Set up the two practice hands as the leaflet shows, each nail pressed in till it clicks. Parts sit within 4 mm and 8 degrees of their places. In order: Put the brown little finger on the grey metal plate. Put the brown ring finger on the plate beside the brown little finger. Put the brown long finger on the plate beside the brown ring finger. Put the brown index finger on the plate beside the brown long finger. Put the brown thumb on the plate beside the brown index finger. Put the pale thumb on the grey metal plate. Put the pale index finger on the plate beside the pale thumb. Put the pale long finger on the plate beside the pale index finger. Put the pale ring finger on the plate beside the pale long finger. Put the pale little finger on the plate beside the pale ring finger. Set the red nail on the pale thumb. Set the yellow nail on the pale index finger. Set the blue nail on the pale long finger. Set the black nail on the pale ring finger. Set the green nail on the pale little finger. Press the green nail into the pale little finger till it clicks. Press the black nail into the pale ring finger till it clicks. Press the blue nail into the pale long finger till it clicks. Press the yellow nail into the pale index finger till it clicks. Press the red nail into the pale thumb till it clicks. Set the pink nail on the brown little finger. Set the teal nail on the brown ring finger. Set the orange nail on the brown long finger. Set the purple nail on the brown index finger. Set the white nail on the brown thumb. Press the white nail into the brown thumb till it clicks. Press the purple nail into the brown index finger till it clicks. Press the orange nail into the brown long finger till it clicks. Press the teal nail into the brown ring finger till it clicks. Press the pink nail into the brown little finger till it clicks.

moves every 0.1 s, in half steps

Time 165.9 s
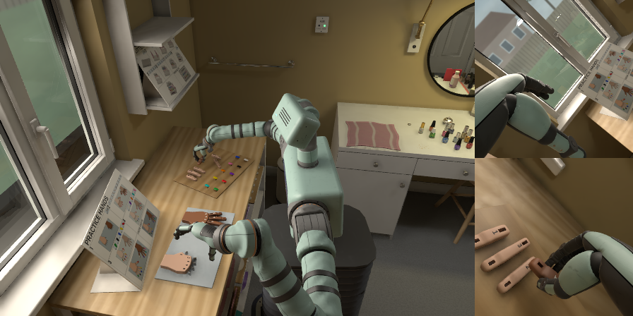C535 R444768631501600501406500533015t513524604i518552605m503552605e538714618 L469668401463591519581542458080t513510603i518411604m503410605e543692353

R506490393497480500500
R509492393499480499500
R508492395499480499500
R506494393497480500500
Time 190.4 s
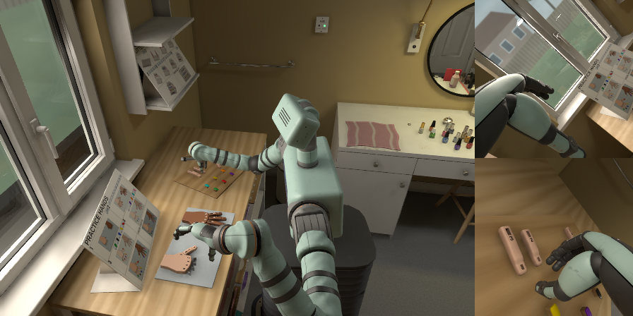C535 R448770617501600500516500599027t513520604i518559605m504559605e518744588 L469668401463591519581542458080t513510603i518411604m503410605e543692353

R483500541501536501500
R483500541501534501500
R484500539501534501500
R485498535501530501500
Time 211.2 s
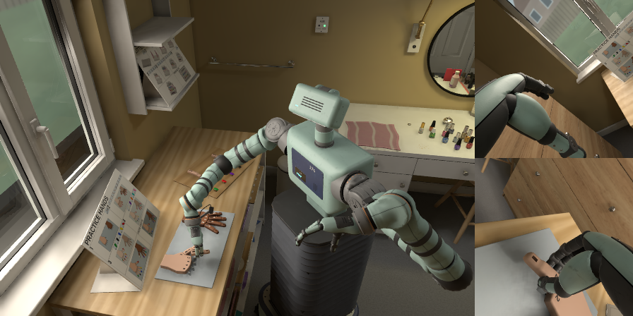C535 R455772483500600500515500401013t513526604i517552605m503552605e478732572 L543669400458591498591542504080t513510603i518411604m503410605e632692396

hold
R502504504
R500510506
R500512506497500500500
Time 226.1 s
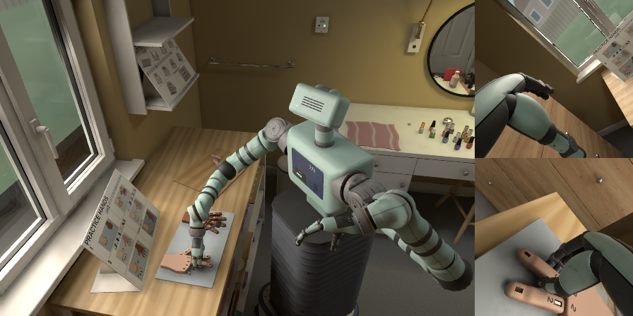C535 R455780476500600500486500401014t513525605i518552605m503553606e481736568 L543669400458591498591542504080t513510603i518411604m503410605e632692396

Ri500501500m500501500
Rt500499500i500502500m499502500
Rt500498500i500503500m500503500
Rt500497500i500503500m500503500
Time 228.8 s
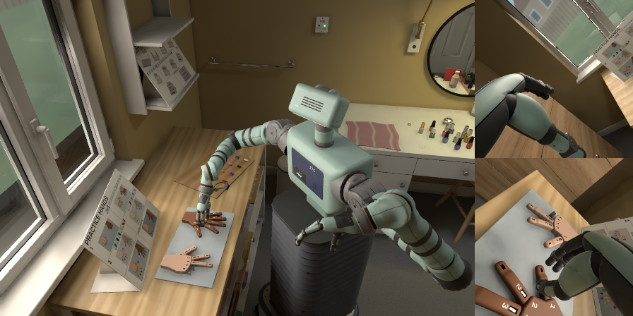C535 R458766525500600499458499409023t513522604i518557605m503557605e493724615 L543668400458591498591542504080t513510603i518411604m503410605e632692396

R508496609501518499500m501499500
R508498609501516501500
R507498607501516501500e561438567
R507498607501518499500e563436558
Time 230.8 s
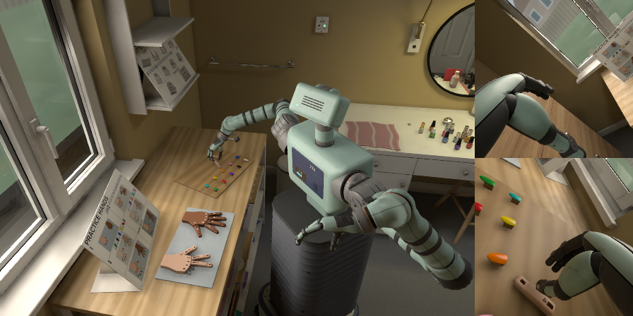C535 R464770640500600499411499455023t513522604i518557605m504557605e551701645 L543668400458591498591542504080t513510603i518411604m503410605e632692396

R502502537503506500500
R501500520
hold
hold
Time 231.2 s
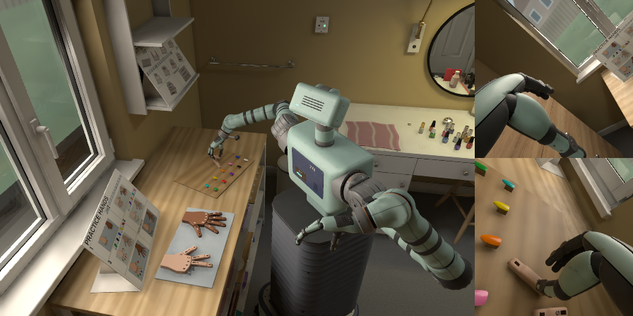C535 R464771645500600500410500457023t513522604i518557605m504557605e552702645 L543668400458591498591542504080t513510603i518411604m503410605e632692396

hold
hold
hold
R500496497
hold
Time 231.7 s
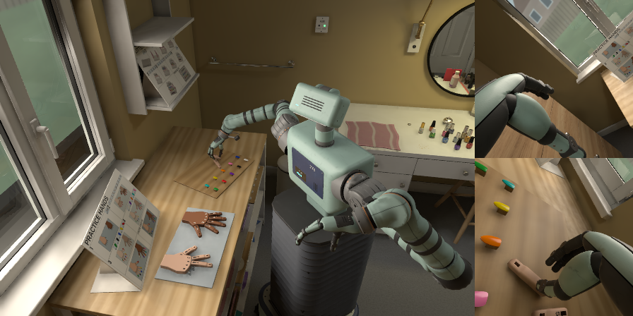C535 R464771644500600500410500457023t513522604i518557605m504557605e552702645 L543668400458591498591542504080t513510603i518411604m503410605e632692396

hold
hold
R501510499t500497500i500503500m500504500
R500522497
R500530497499502499500
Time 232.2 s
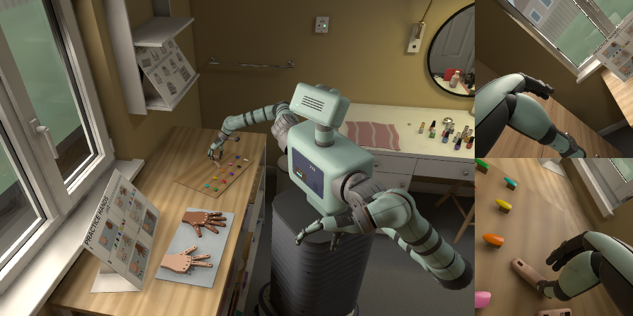C535 R464773644500600500410500457027t513520604i518559605m504559605e551704645 L543668400458591498591542504080t513510603i518411604m503410605e632692396

R501534499
R500528500
R500520500
R500510500
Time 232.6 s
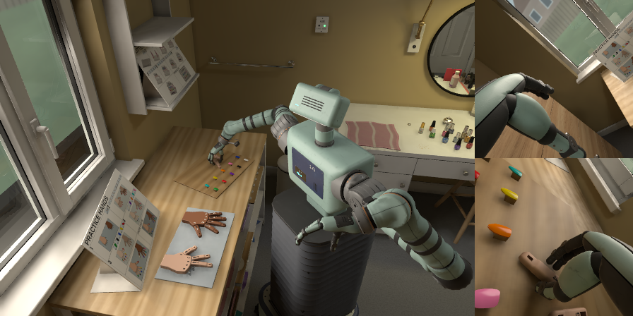C535 R464780644500600499409500458029t513519604i518560605m504560605e550709643 L543668400458591498591542504080t513510603i518411604m503410605e632692396

hold
hold
Rt500503500i500497500m500498500
Rt500505500i500494500m500496500
Rm500496500
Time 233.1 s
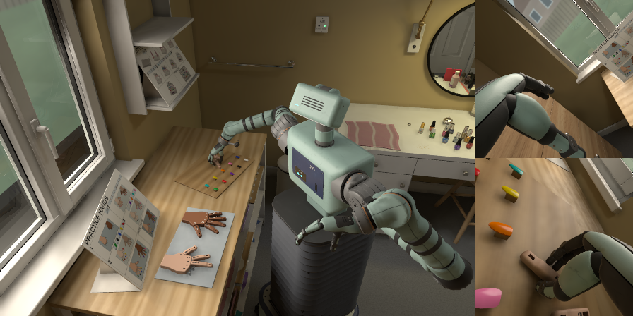C535 R464781644500600499409500458024t513521604i518557606m504559605e550709643 L543668400458591498591542504080t513510603i518411604m503410605e632692396

Rt500504500i500494500m500496500
Rt500504500i500494500m500496500
Ri500494500m500496500
Rt500499500i500497500m500495500
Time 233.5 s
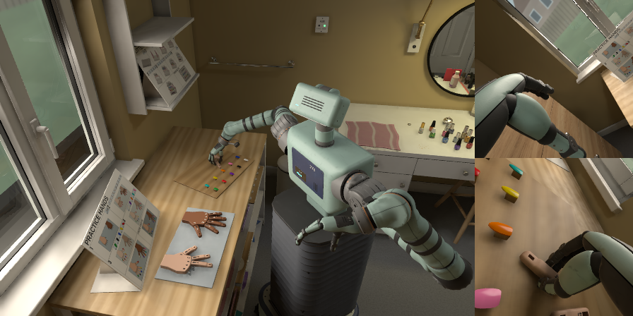C535 R464781644500600499409500458015t513525605i518552606m504554605e550709643 L543668400458591498591542504080t513510603i518411604m503410605e632692396

Ri500499499m500495500
Rm500495500
Rt500503499i500497499m499500500
Rt501508498i499494499m500500499
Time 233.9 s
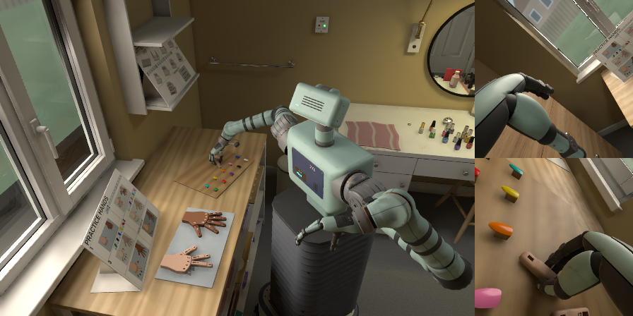C535 R464781644500600500409500458015t513523605i518550605m504550606e550709643 L543668400458591498591542504080t513510603i518411604m503410605e632692396

Rt501512497i499492498m500499499
Rt501512497i499492497m500497498
Ri500492497m500497499
hold
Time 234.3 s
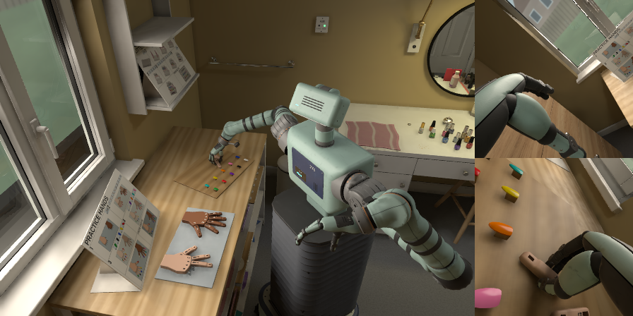C535 R464781644500600500409500458013t513524604i518549605m503550605e550709643 L543668400458591498591542504080t513510603i518411604m503410605e632692396

hold
R501482499
R501468499
R499458486500496500500
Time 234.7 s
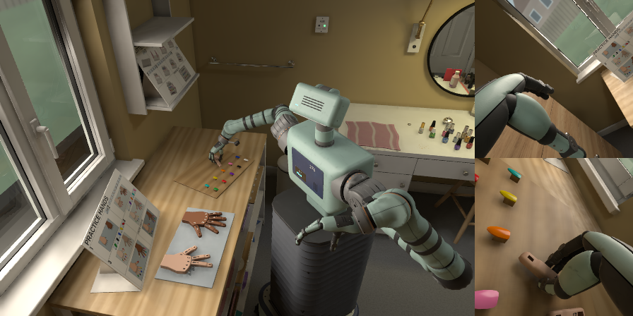C535 R464778644500600500409500458013t512524604i518549605m503550605e550707644 L543668400458591498591542504080t513510603i518411604m503410605e632692396

R499452467500494500500
R498460439500492500500
R495472415500488500500
R493482403500486500500e486490501
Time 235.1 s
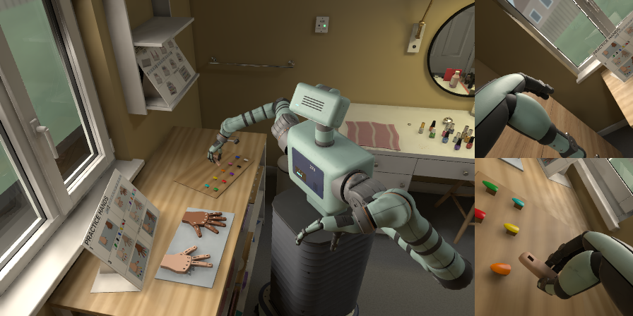C535 R464770631500600500412500452013t512524604i518549605m503550605e550699646 L543668400458591498591542504080t513510603i518411604m503410605e632692396

R492488397499486499500e480498501
R494490398497486500500
R494490398499486501500
R495490397500486500500
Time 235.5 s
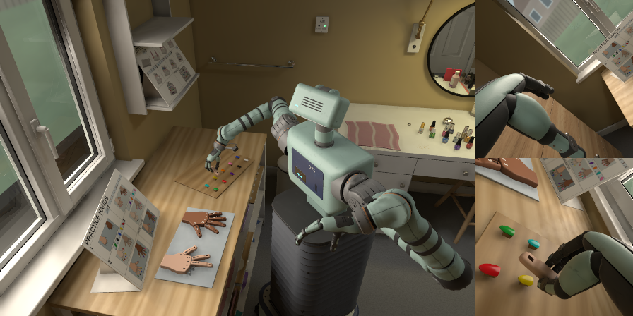C535 R462768608500600500418500443013t512524604i518549605m503550605e543697646 L543668400458591498591542504080t513510603i518411604m503410605e632692396

R495492397499488499500
R494494398497488500500e446512492
R494494398499486501500e444524488
R495494397500486500500e435526483
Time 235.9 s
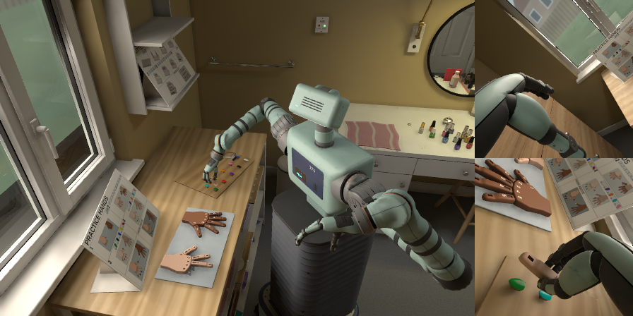C535 R461767585500600500424500435013t512524604i518549605m503550605e531699644 L543668400458591498591542504080t513510603i518411604m503410605e632692396

R495494397499486499500e434532479
R495496397497486500500
R494496398499486501500
R494496398500486500500
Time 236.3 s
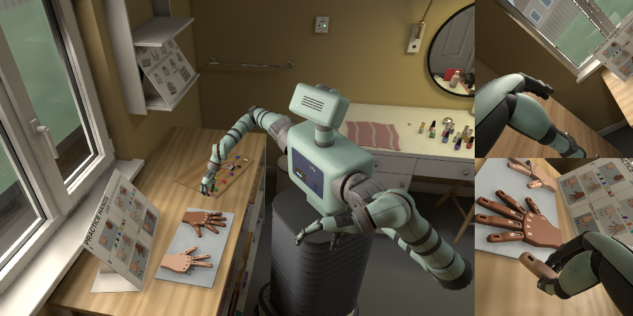C535 R459767562500600500431500427013t512524604i518549605m503550605e516708638 L543668400458591498591542504080t513510603i518411604m503410605e632692396

R494496398499486499500
R495498397497486500500
R495500397497486500500e442568430
R495500397499486499500e444564421
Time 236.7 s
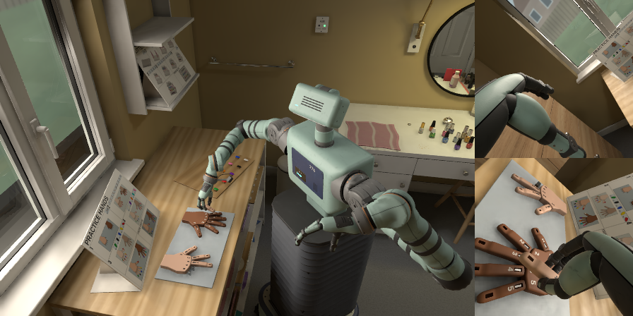C535 R458767539500600500439500421013t512524604i518549605m503550605e501721625 L543669400458591498591542504080t513510603i518411604m503410605e632692396

R495500397500486500500
R495500397499486501500
R497502398497486500500
R497502398499488499500
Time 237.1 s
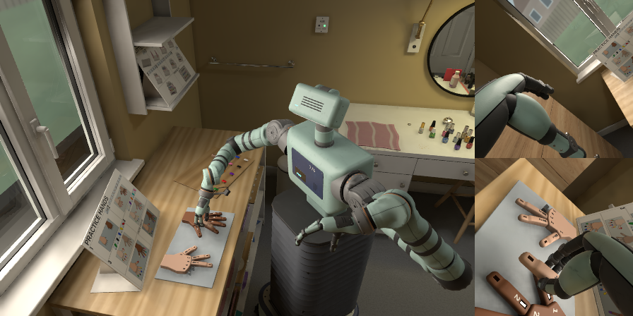C535 R456768515500600500448500415013t512524604i518549605m503550605e490731606 L543669400458591498591542504080t513510603i518411604m503410605e632692396

R495502400500488500500
R495504400499486501500
R495504400497486500500
R494506401497486500500
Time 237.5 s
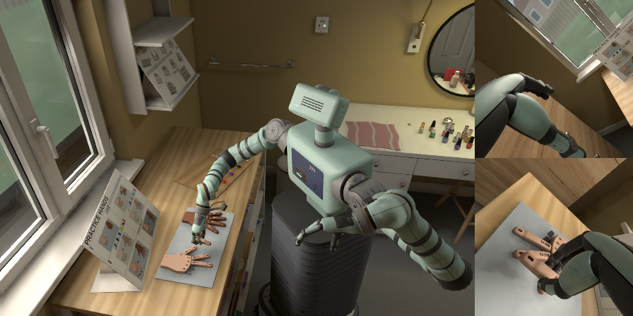C535 R455769492501600501457501410013t512524604i518549605m503550605e482735584 L543669400458591498591542504080t513510603i518411604m503410605e632692396

R496506405499488501500
R496504419499490501500
R497504434499490501500
R497502452i499491497
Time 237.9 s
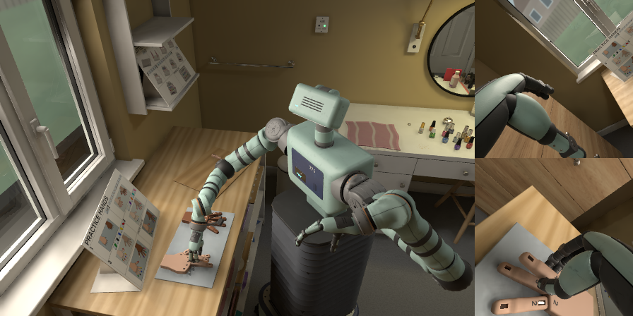C535 R454771473500600501465501406013t512524604i518549605m503550605e480734566 L543669400458591498591542504080t513510603i518411604m503410605e632692396

R498500469497496500500
R499500486
hold
hold
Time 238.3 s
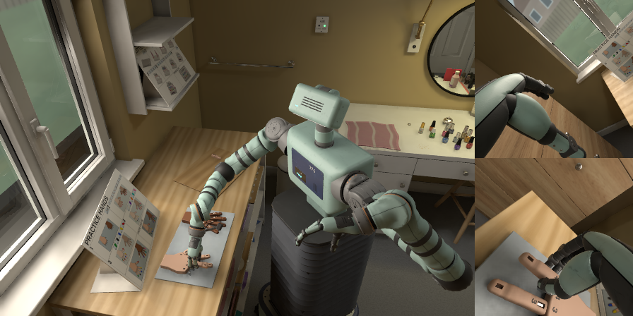C535 R453772469500600500467500406013t512524604i518549605m503550605e480734561 L543669400458591498591542504080t513510603i518411604m503410605e632692396

hold
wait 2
R502496504
hold
R502498504
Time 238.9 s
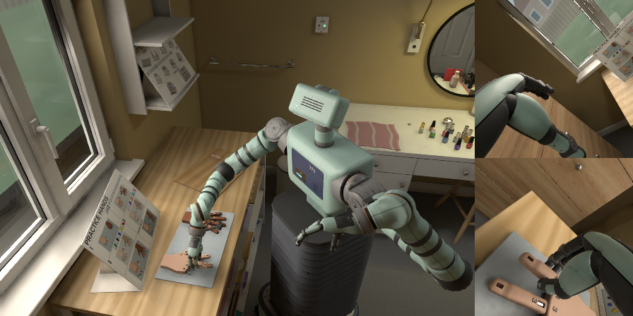C535 R454771469500600500467500406013t512524604i518549605m503550605e480734562 L543669400458591498591542504080t513510603i518411604m503410605e632692396

hold
hold
R501502501500502500500
R500508500499506499500
R500510500497506500500
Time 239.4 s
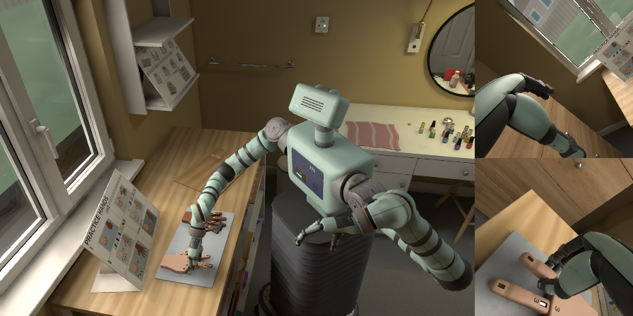C535 R454773469501600500464500407013t512524604i518549605m503550605e480735562 L543669400458591498591542504080t513510603i518411604m503410605e632692396

R501510499499504501500
R503514500
R501516501500502500500
R500512503
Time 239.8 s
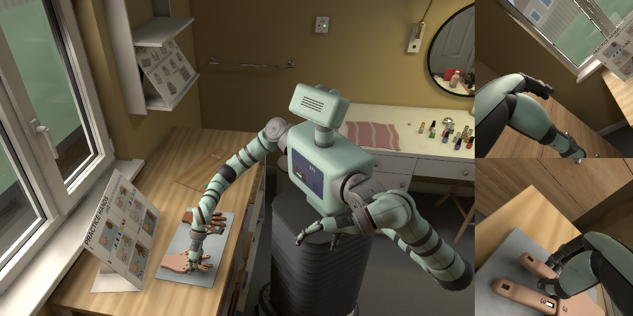C535 R454777468500600499462499407013t512524604i518549605m503550605e482736561 L543669400458591498591542504080t513510603i518411604m503410605e632692396

R500510503499504501500
R501508501499506501500
R501506501500506500500
R499506501500504500500
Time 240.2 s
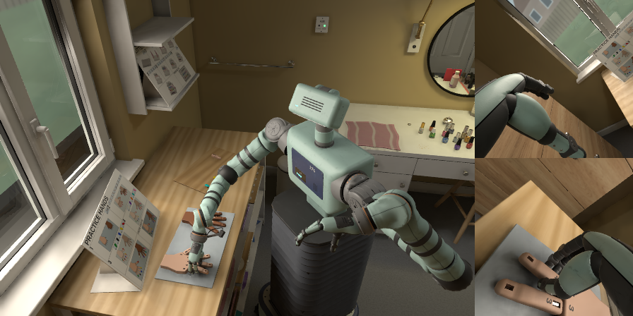C535 R454779468500600499459499409013t512524604i518549605m503550605e483738561 L543669400458591498591542504080t513510603i518411604m503410605e632692396

R501506501500504500500
R501502501
hold
hold
Rt501508498i499493497m500498499
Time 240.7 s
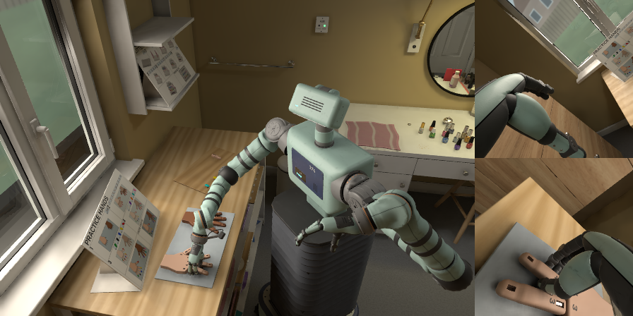C535 R453780468500600499457499410013t512524604i518549605m503550605e483738561 L543669400458591498591542504080t513510603i518411604m503410605e632692396

Rt500503500i500498500m500499500
Rt500499500i500501500m500501500
Rt500499500i500501500m500502500
Rt500498500i500502500m500502500
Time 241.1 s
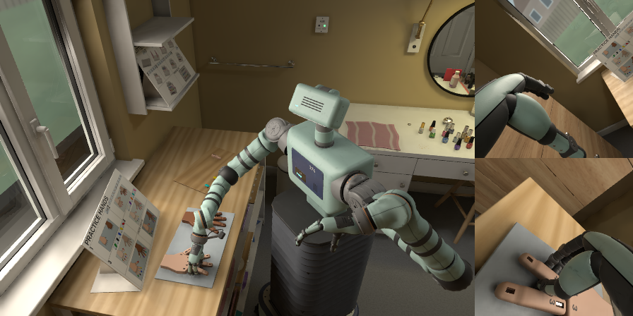C535 R453780468500600499457499410016t512522605i518550606m503552605e483738560 L543669400458591498591542504080t513510603i518411604m503410605e632692396

Rt500498500i500502500m500503500
Rt500498500i500502500
hold
hold
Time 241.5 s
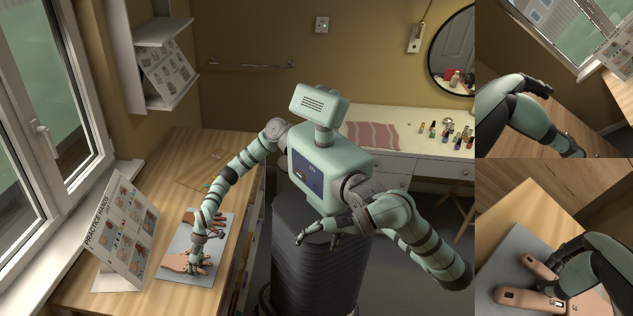C535 R453780468500600499457499410020t512521604i518552606m503554605e483738560 L543669400458591498591542504080t513510603i518411604m503410605e632692396

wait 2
Rt500499500
hold
Rt500498500
hold
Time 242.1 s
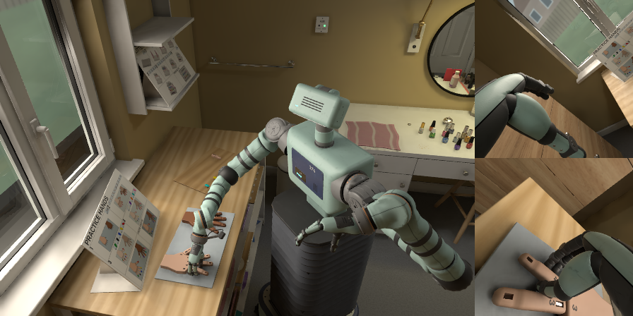C535 R453780468500600499457499410020t512520604i518553606m503554605e483738560 L543669400458591498591542504080t513510603i518411604m503410605e632692396

hold
R500484503
R500468506
R503456518t500501500i500504500m500501500
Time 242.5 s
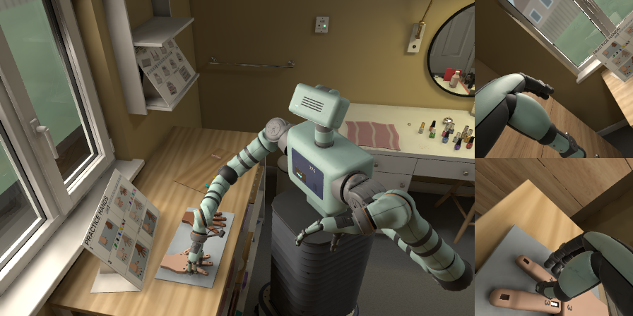C535 R453777468500600499457499410021t512519604i518553606m503554605e482737561 L543669400458591498591542504080t513510603i518411604m503410605e632692396

R504452538t501503500
R504460568m500501500
R506474590500502497500m500501500e505502582
R506482602t500501500
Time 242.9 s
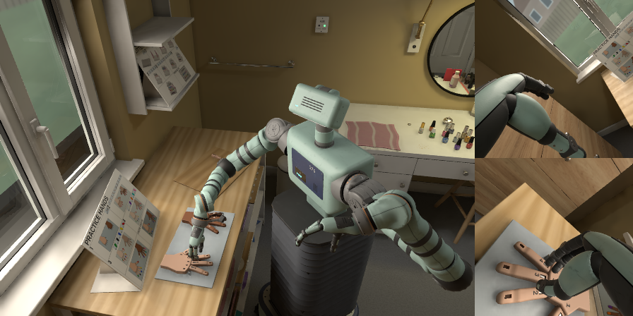C535 R454769482500600499457499410021t513522604i518556606m503556605e482736574 L543669400458591498591542504080t513510603i518411604m503410605e632692396

R507488607500502500500
R507490607
R507492607501502499500
R505494609
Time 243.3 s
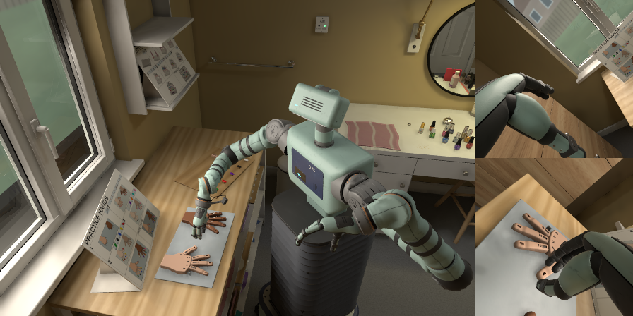C535 R456767505500600498455498411021t513522604i518557606m503556605e486733597 L543669400458591498591542504080t513510603i518411604m503410605e632692396

R507494607501502499500
R507494607
R507494607501502499500e548456588
R507496607
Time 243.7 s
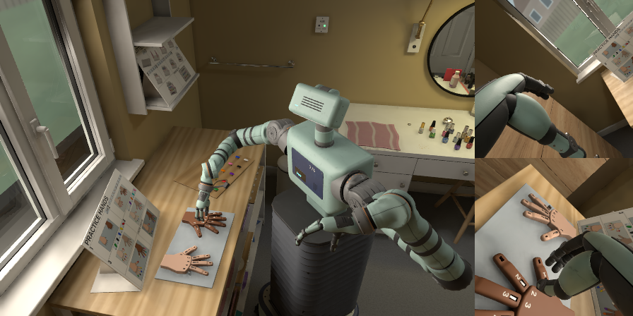C535 R457766528500600499454499411021t513523604i518557606m503556605e495724618 L543668400458591498591542504080t513510603i518411604m503410605e632692396

R508496609501502499500
R507498607
R507498607500502500500e556434560
R507498607e558436552
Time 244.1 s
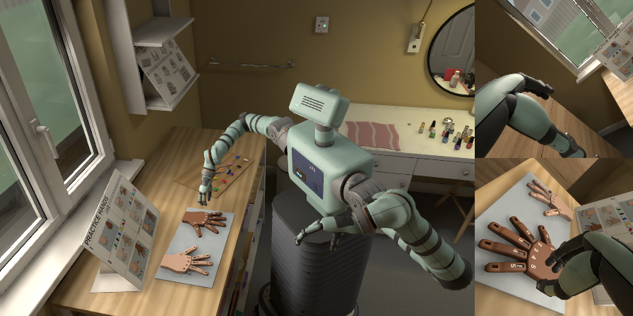C535 R458766552500600498453499412021t513522604i518557606m503556605e508709634 L543669400458591498591542504080t513510603i518411604m503410605e632692396

R506498604501502499500e558440543
R506498604e560454535
R507500607501502501500e564472527
R507502607501504501500e566492521
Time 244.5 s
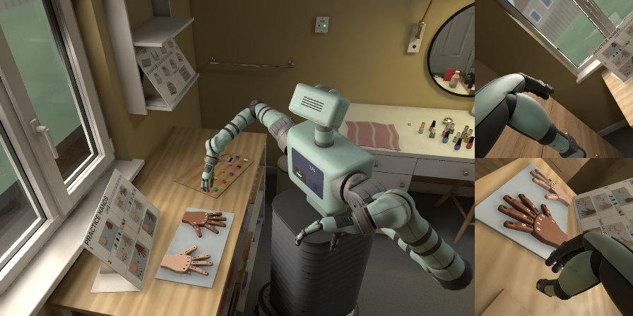C535 R459766575500600498452498412021t513523604i518557606m503556605e522699642 L543669400458591498591542504080t513510603i518411604m503410605e632692396

R508502609e565508514
R508502609501502499500
R507502607501502499500
R507504607503502500500
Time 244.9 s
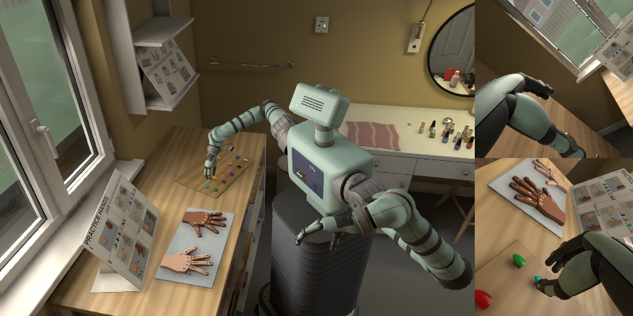C535 R461766599500600498450499413021t513523604i518557606m503556605e535702645 L543668400458591498591542504080t513510603i518411604m503410605e632692396

R507504607503502500500
R507506607501504499500
R508506606
R508506606
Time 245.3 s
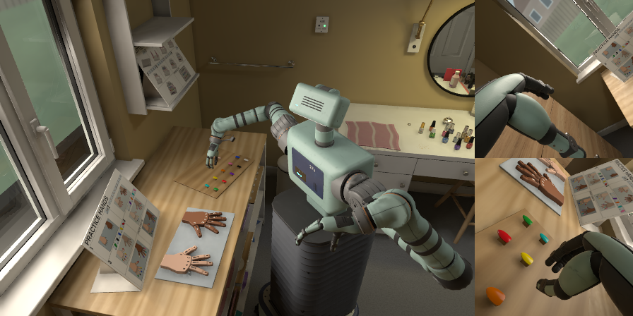C535 R462767623500600499449499414021t513523604i518557606m503556605e541704645 L543668400458591498591542504080t513510603i518411604m503410605e632692396

R508508606503502500500
R506508604
R508508600501502499500
R505506588
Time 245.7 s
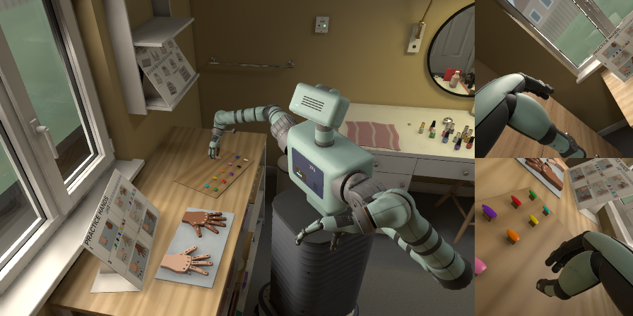C535 R463769646500600499448499415021t513523604i518557606m503556605e538707644 L543668400458591498591542504080t513510603i518411604m503410605e632692396

R506506572501502499500
R506504553
R505502537503502500500
R503500518
